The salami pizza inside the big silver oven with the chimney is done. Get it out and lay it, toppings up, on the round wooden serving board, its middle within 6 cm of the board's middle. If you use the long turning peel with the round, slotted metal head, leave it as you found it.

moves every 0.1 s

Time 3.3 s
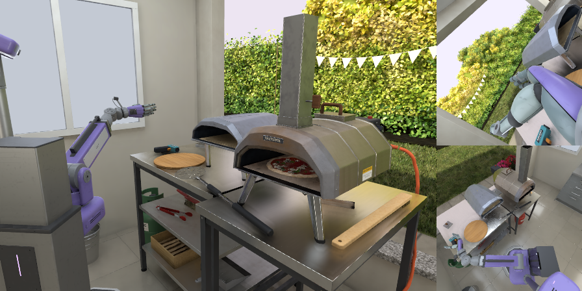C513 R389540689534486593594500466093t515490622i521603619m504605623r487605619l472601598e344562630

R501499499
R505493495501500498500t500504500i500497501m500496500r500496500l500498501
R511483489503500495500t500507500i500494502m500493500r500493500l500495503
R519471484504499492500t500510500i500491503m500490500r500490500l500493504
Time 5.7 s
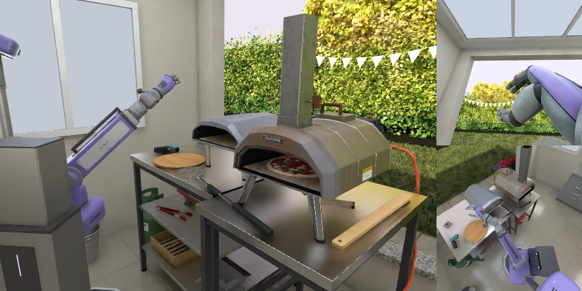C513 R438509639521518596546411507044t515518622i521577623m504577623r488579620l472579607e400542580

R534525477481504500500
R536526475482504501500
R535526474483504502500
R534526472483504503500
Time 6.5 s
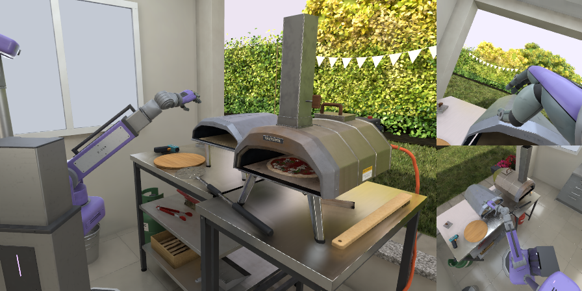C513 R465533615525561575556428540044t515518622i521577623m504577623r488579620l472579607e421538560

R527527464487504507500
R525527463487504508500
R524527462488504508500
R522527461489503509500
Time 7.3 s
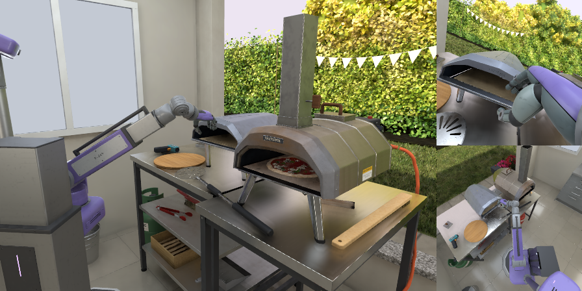C513 R485560577509587548577463553044t515518622i521577623m504577623r488579620l472579607e439540538

R514529459492503511500
R513531460492503511500
R512533461492503511500
R511535464493503510500
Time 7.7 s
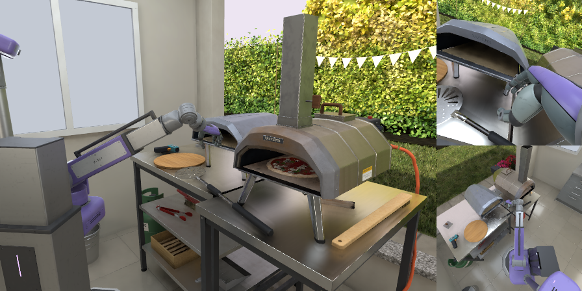C513 R491575559496592538583482552044t515518622i521577623m504577623r488579620l472579607e448545527

R510537469494502509500
R508535479496501507500
R506528492498501504500
R503517499498501502500
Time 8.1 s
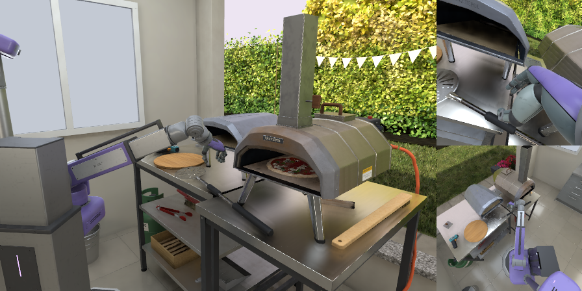C513 R494588551488593535585492551044t515518622i521577623m504577623r488579620l472579607e455554521

R501506501
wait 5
R499499501
hold
R499499501
hold
R499499501
R499500501
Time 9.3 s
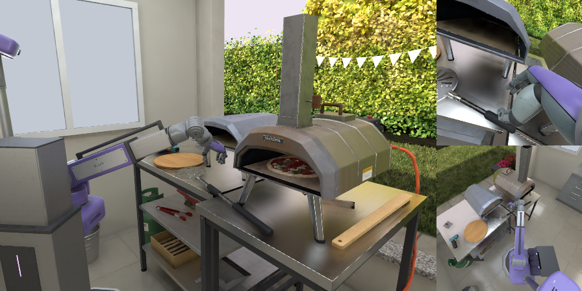C513 R494589552488593534586493551044t515518622i521577623m504577623r488579620l472579607e455555522

R499504501e500505500
R499512501e500513500
R499520501e500521500
R500525501e500525500
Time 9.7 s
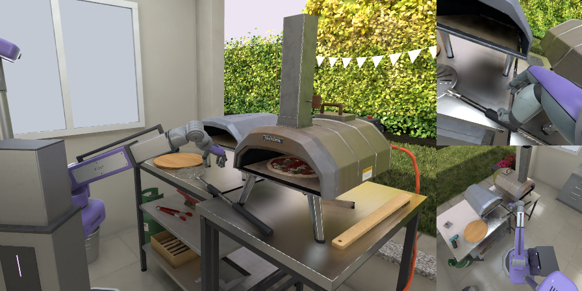C513 R494595552488593534586493551044t515518622i521577623m504577623r488579620l472579607e455560522

R500526501e500526499
R499524500e500525499
R499521500e500522499
R499518501e500519500
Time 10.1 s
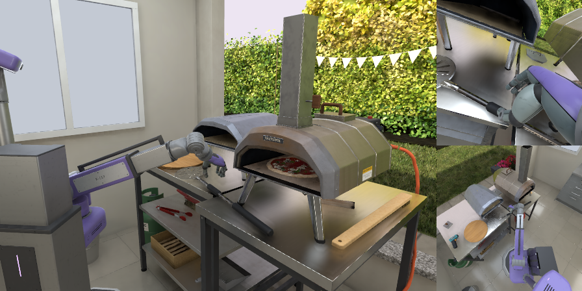C513 R494606552488593534586493551044t515518622i521577623m504577623r488579620l472579607e455571522

R499512501e500514500
R499505501
hold
hold
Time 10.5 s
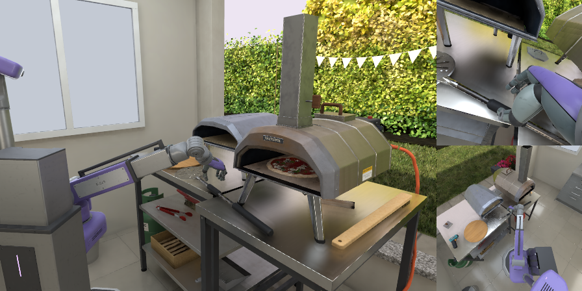C513 R494609552488593534586493551044t515518622i521577623m504577623r488579620l472579607e455574522

hold
hold
R500514497
R500527495
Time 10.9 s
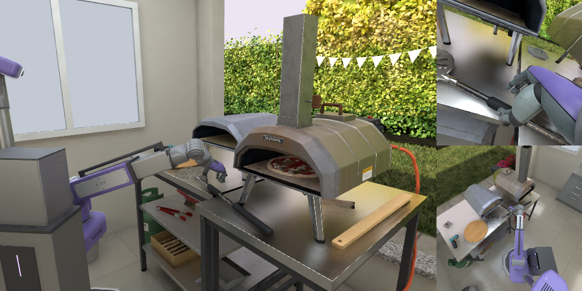C513 R494613551488593534586493551044t515518622i521577623m504577623r488579620l472579607e455576521

R500529497
R500523500500500500500
R499515500
R499509500
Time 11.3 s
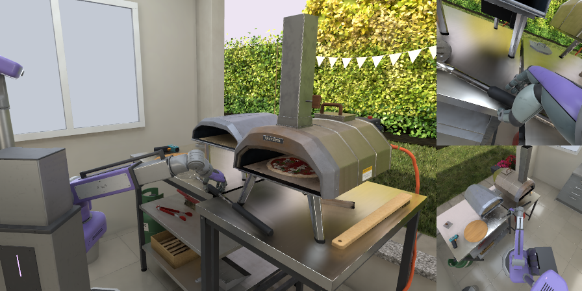C513 R494622550487593534586493551044t515518622i521577623m504577623r488579620l472579607e455585520

R499504501
hold
Rr500499500
hold
Rr499499500
R500502501
R500503501
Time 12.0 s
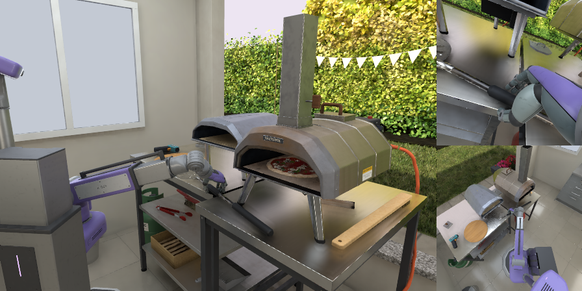C513 R494622550488593534586492551044t515518622i521577623m504577623r488578619l472579607e455586520

R499503501
Rr499499500
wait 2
Rt500503500i500496500m500497500r500497500l500496501
Rt500505500i500494500m500495500r500495500l500495501
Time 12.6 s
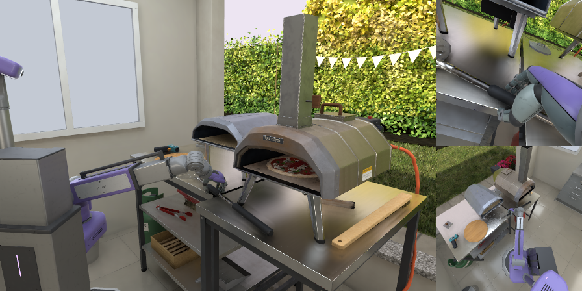C513 R494622550489593534586492551044t515518622i521577623m504577623r488579619l472579607e454586520

Ri500494500l500495501
Rt500504500i500493500m500495500l500494500
Rt500504500i500494500m500495500r500495500
Rt500504500i500493500m500495500l500496500
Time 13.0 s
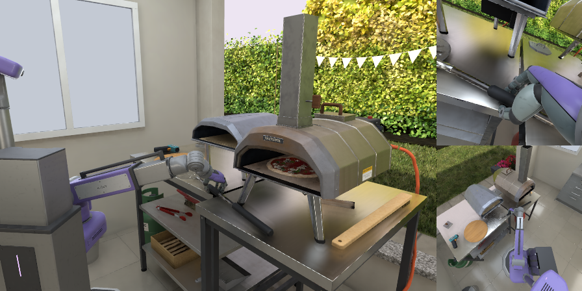C513 R494622550489593534586491551033t515523622i521568623m504575623r488577619l472571608e454586520

Rt500499500i500493500m500494500l500495500
Ri500498500m500494500r500495500l500494500
Rm500494500l500494500
Rm499493499r500495500l500495500
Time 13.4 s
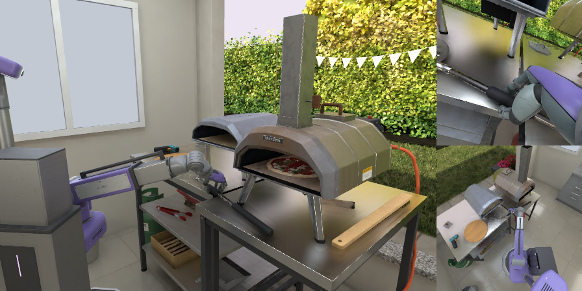C513 R494622550489593534586491551031t515523622i521565623m505572624r487575620l472565608e454586520

Rm499492499r500495500l500496500
Rr500495500l500496500
Rm500494500r500494500l501496500
Rm500494500l501500500
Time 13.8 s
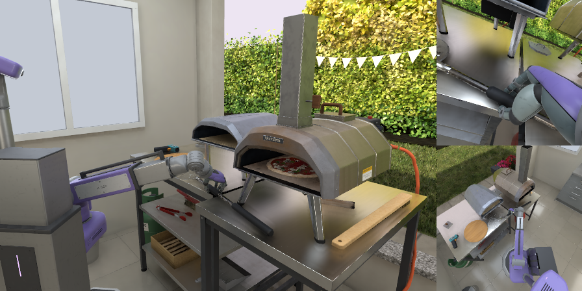C513 R494622550489593534586491551028t515523622i521565623m504566623r487574620l472560608e454586520

Rm500494500r500493499
Rm500493500r500493499
Rm500493499r500493499
Rm500492499r500495500
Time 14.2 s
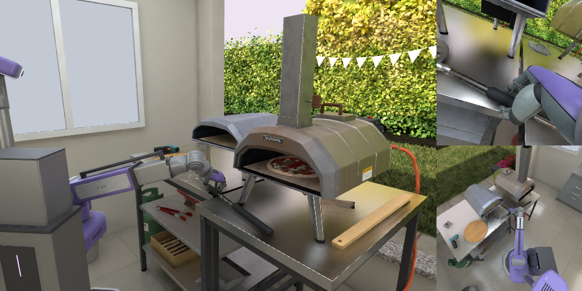C513 R494622550489593534586491551027t515523622i521565623m504564624r487567619l473561608e455586520

Rm500492499r500496500
Rt500503500i500498500m500498499r500495500l500498500
Rt501518495i499489498m500494497r500492500l500496500
Rt503532488i499481495m500490495r500490500
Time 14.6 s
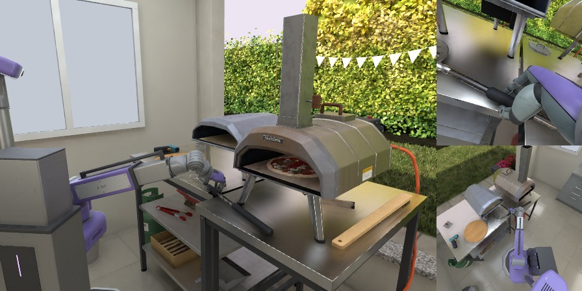C513 R495622550489593534585491551023t515524622i521563623m504561624r487566620l473560608e455586520

Rt505541480i499477492m501486493l500496499
Rm501487494
Rt505541480i498477492m501485494r501489498
Rl501499500
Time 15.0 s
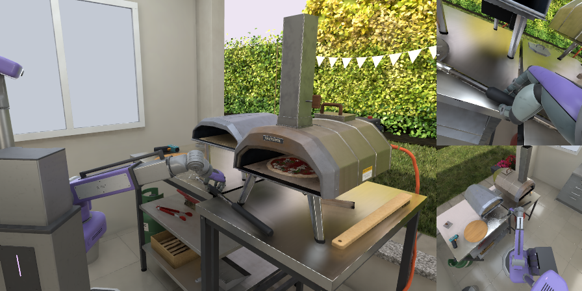C513 R495622550490594534585491551020t515526622i520562623m505561624r487564621l472559608e454586520

Rl501500500
hold
Rt505541479i504477492l501497499
R498504501501501504500
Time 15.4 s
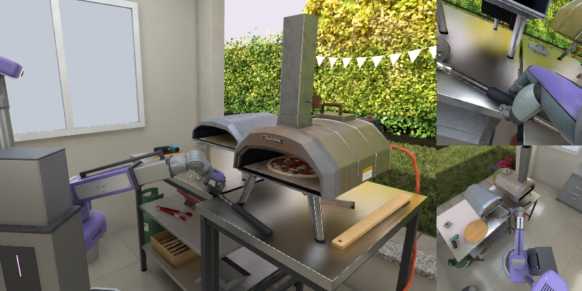C513 R495621550490594534585491551020t515526622i516562622m504561624r487564622l472559608e454586520

R498501500502500505500
R499497499506500507500r500491498l501500500
R499493499511500510500r500494499l500501500
R500490499514499512500r501494498
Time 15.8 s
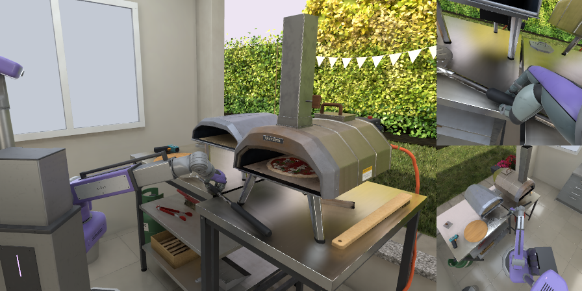C513 R494620550480588544586494551020t515526622i516562622m504561624r487558621l473560607e458586517

R501488498515499512500
R502489498515500511500
R501490498515500511500
R501490499515499511500i504475492m500485493r500498499l500501500
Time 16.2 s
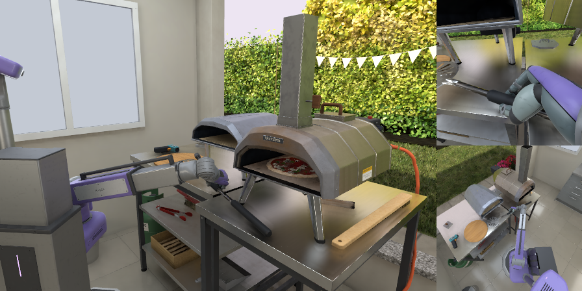C513 R495615549466571562586497551020t515527622i516562622m504560624r488555620l473560607e465588509

R501492499515499511500
R501495499515500511500
R500497498515500511500i504476492r501495498
R500499499511500508500
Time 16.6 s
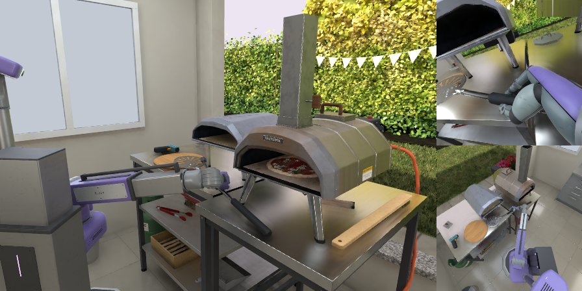C513 R495612549456550575586500551019t516526622i519561622m503559623r488552618l473561607e470595503

R500499500506500504500
R499499501
hold
hold
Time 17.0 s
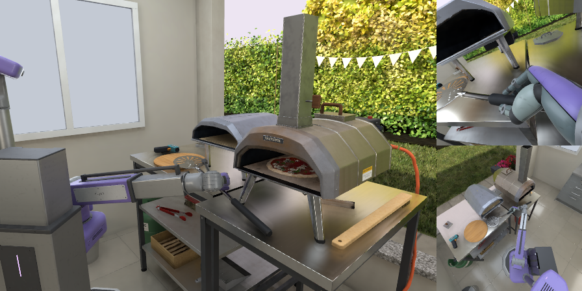C513 R495612549455546576586500551018t515526622i523559622m503559623r488551618l473561607e471597502

Ri497479492m502487494r501490494l504487496
hold
Rl504487496
Rr501493496l504488494
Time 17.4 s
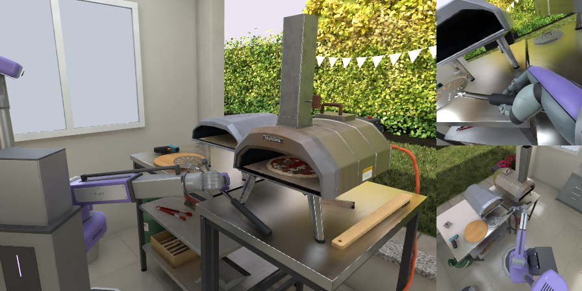C513 R495612549455546576586500551018t515526622i522559622m503559623r488548616l477547603e471597502

Rr501494497l504489494
Rl505491494
Rr502495497l507490492
Rr501496498l504489492
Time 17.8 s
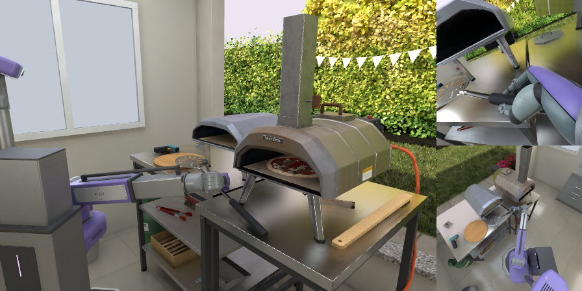C513 R495612549454546576586500552018t517526622i522559622m503558623r489547615l478539599e471597502

hold
hold
R493490492499502499500
R486482482499504499500
